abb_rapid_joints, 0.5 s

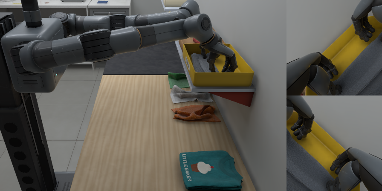R joints 101 46 -91 64 88 -54 37, 790 -144 343, 6 1 -100, 99 13 6, 27, tips 17 23 124, 25 66 125, 6 66 125, -14 66 121. L joints 88 20 -51 46 54 -70 30, 793 23 339, 4 -1 -100, -98 19 -4, 26, tips 17 -24 123, 25 -67 125, 6 -66 125, -14 -66 121. Torso joints 681. Base. Camera 477 -1061 782, 1 86 -51, 100 -1 0
T_ROB_R: MoveAbsJ [101.0,46.1,-91.1,64.1,87.8,-53.7,37.0], vmax, fine, tool0;
T_ROB_R: g_MoveTo 26.8;
T_ROB_R: Set_thumb [16.9,22.9,123.5];
T_ROB_R: Set_index [25.2,66.0,124.6];
T_ROB_R: Set_middle [5.6,66.3,124.6];
T_ROB_R: Set_ring [-14.3,66.3,121.1];
T_ROB_L: MoveAbsJ [88.0,20.3,-51.0,46.3,54.4,-70.3,30.2], vmax, fine, tool0;
T_ROB_L: g_MoveTo 25.7;
T_ROB_L: Set_thumb [16.6,-24.2,123.5];
T_ROB_L: Set_index [25.3,-66.5,124.5];
T_ROB_L: Set_middle [5.6,-66.5,124.7];
T_ROB_L: Set_ring [-14.3,-66.3,120.9];
Set_torso [680.8];
Set_base [0.0,0.0,0.0];

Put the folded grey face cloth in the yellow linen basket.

T_ROB_R: MoveAbsJ [101.0,47.5,-91.6,66.4,84.5,-50.7,39.9], vmax, fine, tool0;
T_ROB_R: g_MoveTo 38.7;
T_ROB_R: Set_thumb [16.9,16.1,123.5];
T_ROB_R: Set_index [25.3,71.6,124.6];
T_ROB_R: Set_middle [5.6,71.9,124.6];
T_ROB_R: Set_ring [-14.4,71.9,121.0];
T_ROB_L: MoveAbsJ [86.6,21.8,-50.8,49.9,52.0,-68.3,32.3], vmax, fine, tool0;
T_ROB_L: g_MoveTo 40.7;
T_ROB_L: Set_thumb [16.7,-14.2,123.4];
T_ROB_L: Set_index [25.3,-72.0,124.6];
T_ROB_L: Set_middle [5.6,-71.9,124.7];
T_ROB_L: Set_ring [-14.4,-71.9,120.9];
